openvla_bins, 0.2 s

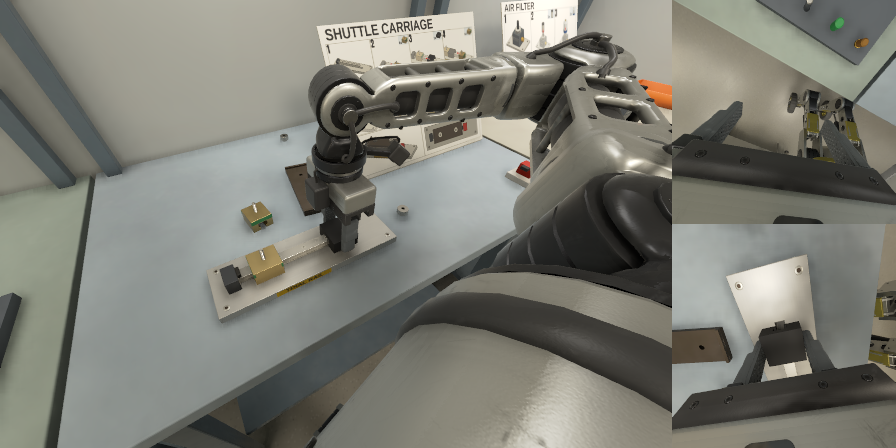R 4 13 432, 0 71 71, 50 61 -61, 50. L -398 237 32, -1 71 70, 72 -48 50, 110. Base. Head -44 45. Camera 346, 0 -71 -71

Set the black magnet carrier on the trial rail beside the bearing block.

108 136 120 128 128 128 92 128 128 128 128 128 128 255 128 128 128 128 128
